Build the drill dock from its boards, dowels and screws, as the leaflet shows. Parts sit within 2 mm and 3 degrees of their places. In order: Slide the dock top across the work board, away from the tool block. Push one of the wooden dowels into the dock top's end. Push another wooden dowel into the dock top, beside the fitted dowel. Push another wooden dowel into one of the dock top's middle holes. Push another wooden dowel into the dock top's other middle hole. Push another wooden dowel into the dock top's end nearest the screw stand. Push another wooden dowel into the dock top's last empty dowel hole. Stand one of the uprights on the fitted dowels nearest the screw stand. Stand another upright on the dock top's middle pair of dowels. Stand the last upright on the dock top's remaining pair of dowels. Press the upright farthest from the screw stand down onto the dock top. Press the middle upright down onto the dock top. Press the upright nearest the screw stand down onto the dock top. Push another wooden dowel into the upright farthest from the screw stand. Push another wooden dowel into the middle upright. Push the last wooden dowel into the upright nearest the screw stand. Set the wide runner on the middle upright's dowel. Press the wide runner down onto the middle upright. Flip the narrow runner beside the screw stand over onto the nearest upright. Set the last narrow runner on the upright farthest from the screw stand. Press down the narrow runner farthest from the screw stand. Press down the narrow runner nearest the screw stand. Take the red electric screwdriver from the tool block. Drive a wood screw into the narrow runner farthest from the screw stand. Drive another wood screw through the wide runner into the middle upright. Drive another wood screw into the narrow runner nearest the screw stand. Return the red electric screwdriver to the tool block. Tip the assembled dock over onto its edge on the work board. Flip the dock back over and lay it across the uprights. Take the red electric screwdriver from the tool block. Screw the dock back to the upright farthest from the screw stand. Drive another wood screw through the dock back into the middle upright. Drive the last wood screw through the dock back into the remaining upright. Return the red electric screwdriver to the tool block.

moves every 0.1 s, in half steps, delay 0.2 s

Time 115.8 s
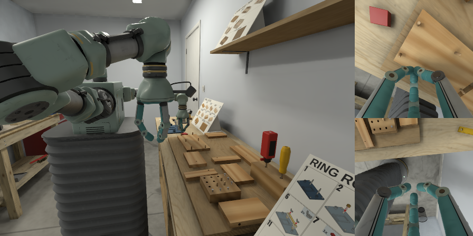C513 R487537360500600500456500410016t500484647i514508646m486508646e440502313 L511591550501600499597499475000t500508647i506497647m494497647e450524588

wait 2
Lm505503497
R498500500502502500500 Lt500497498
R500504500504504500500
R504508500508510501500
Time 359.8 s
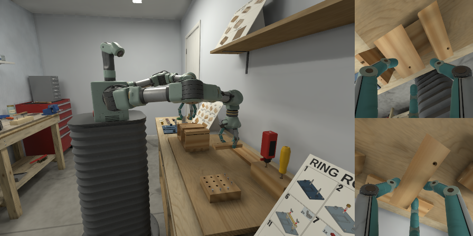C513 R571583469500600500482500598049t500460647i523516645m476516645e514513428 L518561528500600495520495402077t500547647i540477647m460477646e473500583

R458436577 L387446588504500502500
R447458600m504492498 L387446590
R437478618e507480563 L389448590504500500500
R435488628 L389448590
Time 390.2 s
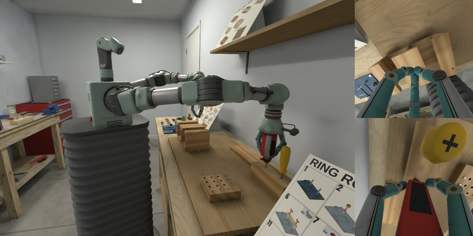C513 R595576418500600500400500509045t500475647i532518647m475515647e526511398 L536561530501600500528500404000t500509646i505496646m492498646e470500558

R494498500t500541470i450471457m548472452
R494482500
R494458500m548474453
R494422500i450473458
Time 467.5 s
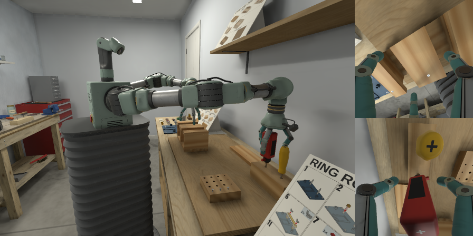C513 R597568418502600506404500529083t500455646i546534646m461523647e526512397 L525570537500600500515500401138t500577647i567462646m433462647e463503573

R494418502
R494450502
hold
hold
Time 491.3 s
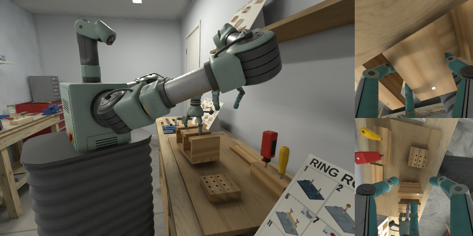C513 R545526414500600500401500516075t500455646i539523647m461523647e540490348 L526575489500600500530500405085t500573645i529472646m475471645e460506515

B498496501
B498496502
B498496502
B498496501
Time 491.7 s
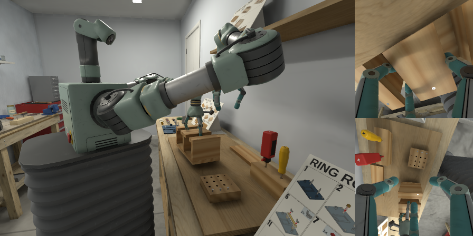C513 R545526412500600500401500515075t500455646i539523647m461523647e541490346 L526575488500600500530500405085t500573645i529472646m475471645e460506513

B498496501
B498496501
B499497501
B499497501
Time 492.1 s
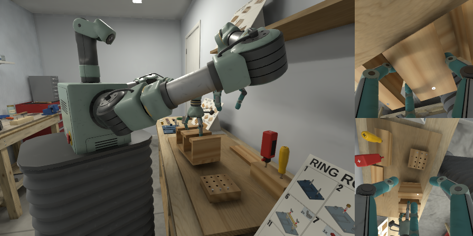C513 R545526411500600500401500515075t500455646i539523647m461523647e542490345 L526575487500600500531500405085t500573645i529472646m475471645e460506511

B499497501
B499497501
hold
B499499501
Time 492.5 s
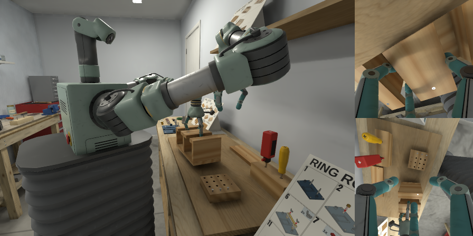C513 R546526410500600500401500514075t500455646i539523647m461523647e542490344 L526575486500600500531500405085t500573645i529472646m475471645e461506510

B499499501
hold
hold
B499499500
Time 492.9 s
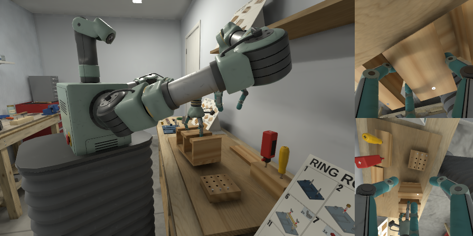C513 R546526410500600500401500514075t500455646i539523647m461523647e542490343 L526575485500600500531500405085t500573645i529472646m475471645e460506510

B496492502
Lt500453499i501533494 B493483506
B491479508
B493484505
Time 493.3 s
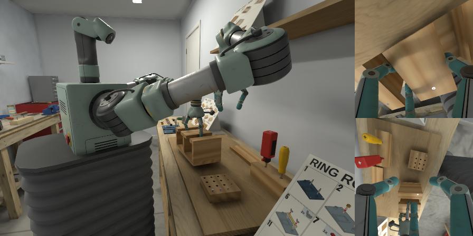C513 R546525410500600499401500514075t500455646i539523647m461523647e543490342 L526575485500600500531500405085t500573645i530472646m475471645e461506508

hold
hold
hold
hold
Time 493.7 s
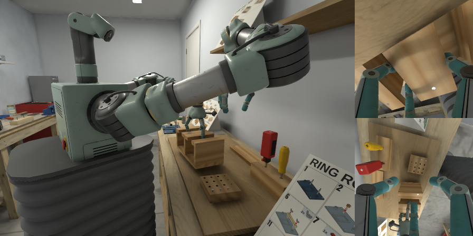C513 R548526401500600501401500513075t500455646i539523647m461523647e545490337 L528574477500600501532501405085t500573645i529472646m475471645e461506502

hold
hold
hold
hold
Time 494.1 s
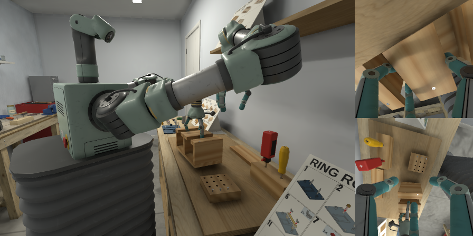C513 R547525406500600499401500512075t500455646i539523647m461523647e546490338 L527575481500600500533500406085t500573645i529472646m475471645e460506503

hold
hold
hold
hold
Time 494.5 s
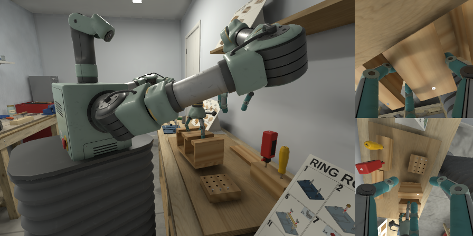C513 R548526403500600500401500513075t500455646i539523647m461523647e545490338 L527574478500600500532501405085t500573645i529472646m475471645e461506502

hold
L496490496
hold
L496486502
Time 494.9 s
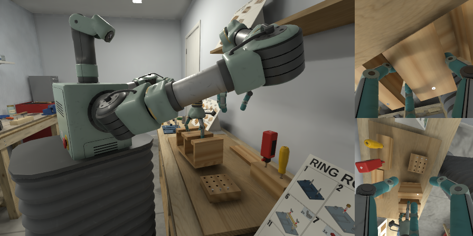C513 R548526404500600500401500513075t500455646i539523647m461523647e545490338 L527575479500600500533500405085t500573645i529472646m475471645e461506503

L496478502498502498500
L502470502498506494500
L510466503499516488500
L522470506499530480500
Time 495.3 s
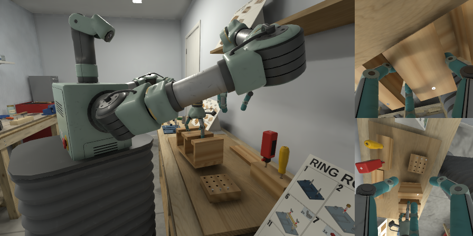C513 R548526404500600500401500513075t500455646i539523647m461523647e545490338 L527574479500600500532500405085t500573645i529472646m475471645e461506503

L535474509498544470500
L551480514499560460500
L563486519498572452500
L563490521498574450500
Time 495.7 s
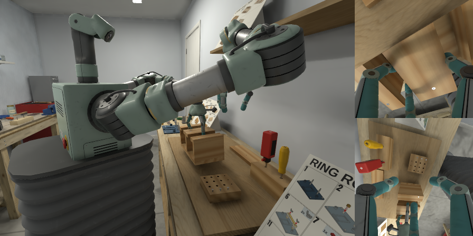C513 R548526404500600500401500513075t500455646i539523647m461523647e545490338 L531570480509600500519498402085t500573645i529472646m475471645e459504504

L557490518499566454500
L541498513499548464500
L523508508498530476500
L510512503499516488500
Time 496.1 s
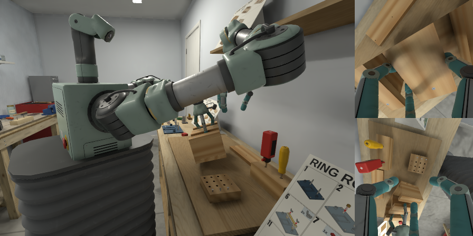C513 R548526404500600500401500513075t500455646i539523647m461523647e545490338 L542570483532594491480497402085t500573645i529472646m475471645e455510509

L500508500498508494500
hold
hold
hold
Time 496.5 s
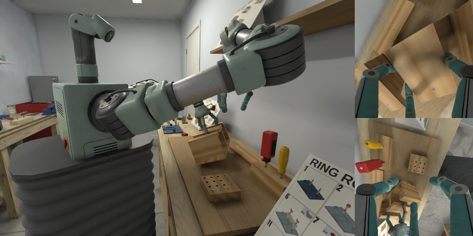C513 R548526404500600500401500513075t500455646i539523647m461523647e545490338 L546572483539591486466500406085t500573645i530472646m475471645e455515511

L492492501496498496500
L479498507493498487500
L465504513490498475500
L450506520487500465500
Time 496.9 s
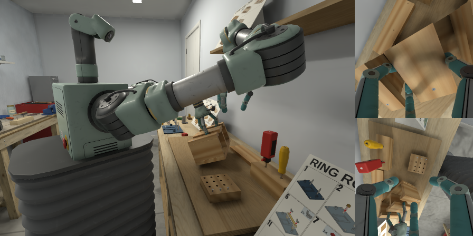C513 R548526404500600500401500513075t500455646i539523647m461523647e545490338 L546573483540591486466500406085t500573645i530472646m475471645e454516511

L442506522485500459500
L438506522483500457500
L438508520481500455500
L439512518481500455500
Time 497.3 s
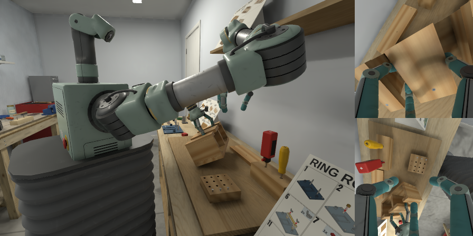C513 R548525404500600500401500513075t500455646i539523647m461523647e545490338 L541574486553583482467501406085t500573645i530472646m476471645e442522520

L441516518481500455500
L443522516481500455500
L443526516481500455500
L445532514483502455500
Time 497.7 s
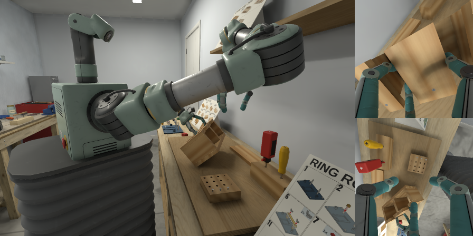C513 R547525404500600500401500513075t500455646i539523647m461523647e545490338 L532575489572565475467500406085t500573645i531473646m476471644e424535528

L447536512483502455500t500452498i498532493m499536493
L451538508483502457500
L453540507485500457500
L462538505487500461500
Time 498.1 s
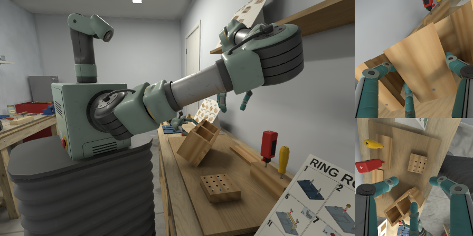C513 R547525404500600500401500513075t500455646i539523647m461523647e546490338 L524579493585543470467499406086t500573645i531473646m477471644e406549530

L466538506489498463500
L471534506490498467500
L473532506492498471500
L478530504492500473500
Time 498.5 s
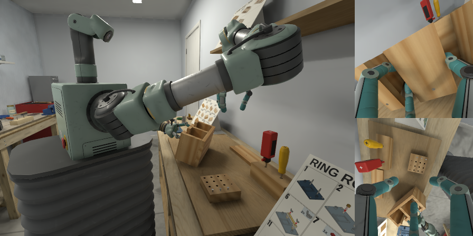C513 R547525404500600500401500513075t500455646i539523647m461523647e546490338 L518584494592520467466499406086t500573645i531473646m476471644e398552530

L482528503494500475500
L486520501
hold
hold
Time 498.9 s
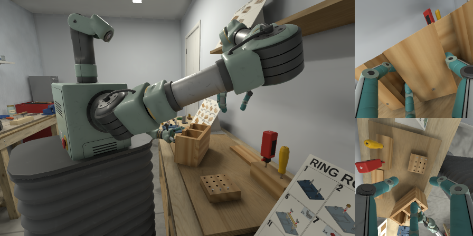C513 R547525404500600500401500513075t500455646i539523647m461523647e546490338 L514589496594503466466498406086t500573645i531472646m476471645e397554529

hold
L500498496502500500500
hold
hold
